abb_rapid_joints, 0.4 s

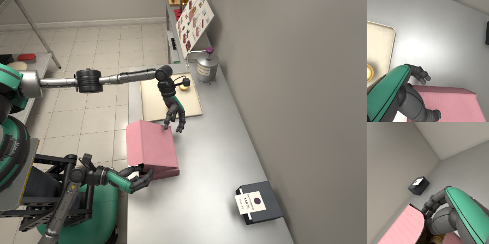R joints 21 27 -42 128 -39 -76 142, 537 -104 99, 88 41 -23, 42 -91 0, 1, tips 15 39 124, 23 56 125, 6 54 125, -10 43 57, -21 41 52. L joints 77 17 -40 52 70 -90 69, 647 65 96, -33 -78 -53, -65 -22 73, 67, tips 15 -6 124, 24 -88 125, 7 -88 125, -10 -40 66, -21 -39 59. Torso joints 230. Base. Camera 602 -353 740, 12 56 -82, 99 -16 3
T_ROB_R: MoveAbsJ [21.1,26.9,-41.6,127.7,-38.9,-75.7,141.8], vmax, fine, tool0;
T_ROB_R: g_MoveTo 0.9;
T_ROB_R: Set_thumb [14.9,38.8,123.5];
T_ROB_R: Set_index [22.8,55.6,124.7];
T_ROB_R: Set_middle [6.1,53.9,125.1];
T_ROB_R: Set_ring [-9.7,43.2,57.3];
T_ROB_R: Set_little [-21.2,41.2,52.1];
T_ROB_L: MoveAbsJ [77.3,16.5,-39.5,52.2,70.4,-90.2,68.7], vmax, fine, tool0;
T_ROB_L: g_MoveTo 67.4;
T_ROB_L: Set_thumb [14.9,-5.6,124.3];
T_ROB_L: Set_index [23.8,-88.1,125.4];
T_ROB_L: Set_middle [6.6,-87.8,125.5];
T_ROB_L: Set_ring [-9.8,-39.9,65.9];
T_ROB_L: Set_little [-21.1,-38.9,59.5];
Set_torso [229.6];
Set_base [0.0,0.0,0.0];

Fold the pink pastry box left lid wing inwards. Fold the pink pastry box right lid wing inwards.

T_ROB_R: MoveAbsJ [20.8,27.7,-41.5,128.2,-38.2,-74.9,141.7], vmax, fine, tool0;
T_ROB_R: g_MoveTo 4.8;
T_ROB_R: Set_thumb [14.9,37.7,123.6];
T_ROB_R: Set_index [22.8,57.1,124.7];
T_ROB_R: Set_middle [6.2,55.6,125.0];
T_ROB_R: Set_ring [-9.8,43.2,57.1];
T_ROB_R: Set_little [-20.9,41.2,52.3];
T_ROB_L: MoveAbsJ [74.6,17.6,-39.4,55.3,70.1,-89.1,69.4], vmax, fine, tool0;
T_ROB_L: g_MoveTo 67.2;
T_ROB_L: Set_thumb [14.9,-5.4,124.3];
T_ROB_L: Set_index [23.8,-88.3,125.4];
T_ROB_L: Set_middle [6.5,-87.2,125.5];
T_ROB_L: Set_ring [-9.8,-40.0,65.7];
T_ROB_L: Set_little [-20.8,-38.8,59.5];
Set_base [-0.2,-0.1,0.0];
